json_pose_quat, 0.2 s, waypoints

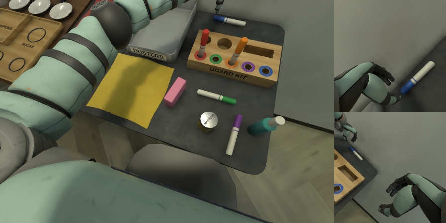R 504 -309 228, 0 5 -100, 100 -7 0, 30, tips 12 18 105, 17 61 105, 3 61 105. L 745 12 77, 15 -7 -99, -98 11 -16, 28, tips 13 -19 104, 18 -60 106, 4 -59 105. Base. Head 17 57. Camera 180 19 438, 29 16 -94, 29 -96 -7
{"right": {"position": [0.504, -0.309, 0.228], "rotation": [0.019, -0.730, -0.683, -0.018], "gripper": 0.030, "thumb": [0.012, 0.018, 0.105], "index": [0.017, 0.061, 0.105], "middle": [0.003, 0.061, 0.105]}, "left": {"position": [0.745, 0.012, 0.077], "rotation": [0.034, -0.663, 0.744, -0.076], "gripper": 0.028, "thumb": [0.013, -0.019, 0.104], "index": [0.018, -0.060, 0.106], "middle": [0.004, -0.059, 0.105]}, "base": [0.000, 0.000, 0.000], "head": [0.300, 1.001]}

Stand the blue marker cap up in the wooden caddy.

{"left": {"position": [0.756, 0.005, 0.058], "rotation": [0.031, -0.663, 0.744, -0.071], "index": [0.018, -0.059, 0.105], "middle": [0.003, -0.059, 0.105]}}
